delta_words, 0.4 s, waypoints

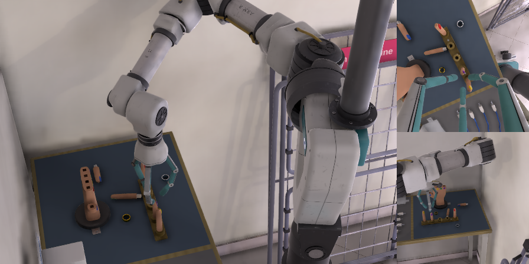R -114 1235 1097, 0 100 1, 76 1 -65, 30, tips 0 -21 199, 19 11 200, -18 10 200. Base. Camera 1357, 0 68 73, 100 0 0

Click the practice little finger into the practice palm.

R right 1 away 3 tipaway 0 close 1t500500500i501500500m500500500 B500499500
